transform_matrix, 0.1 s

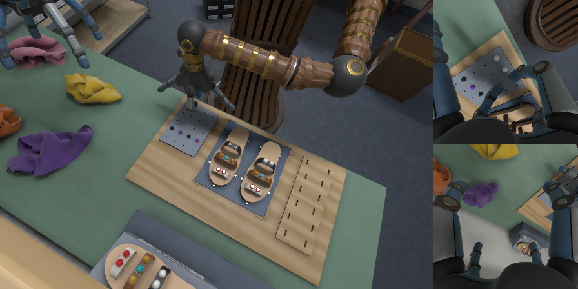R 555 -608 350, 28 1 -96, 47 87 14, 195, tips 0 -110 179, 109 0 179, 0 109 179, -109 0 179. L 466 -275 80, 0 1 -100, -99 13 0, 21, tips 0 20 163, 146 0 158, 0 -20 162, -140 0 163. Camera 945 -174 743, -42 0 -91, -13 99 6
right matrix: -0.837 0.471 0.278 0.555 0.492 0.870 0.008 -0.608 -0.239 0.144 -0.960 0.350; gripper: 0.195; thumb: 0.000 -0.110 0.179; index: 0.109 0.000 0.179; middle: 0.000 0.109 0.179; ring: -0.109 0.000 0.179
left matrix: -0.129 -0.992 0.001 0.466 -0.992 0.129 0.010 -0.275 -0.010 0.001 -1.000 0.080; gripper: 0.021; thumb: 0.000 0.020 0.163; index: 0.146 0.000 0.158; middle: 0.000 -0.020 0.162; ring: -0.140 0.000 0.163

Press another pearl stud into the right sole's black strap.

right matrix: -0.837 0.471 0.278 0.555 0.492 0.871 0.008 -0.607 -0.238 0.144 -0.960 0.350
left matrix: -0.131 -0.991 0.000 0.466 -0.991 0.131 0.002 -0.276 -0.002 0.000 -1.000 0.062; index: 0.145 0.000 0.158; middle: 0.000 -0.021 0.162; ring: -0.146 0.000 0.157
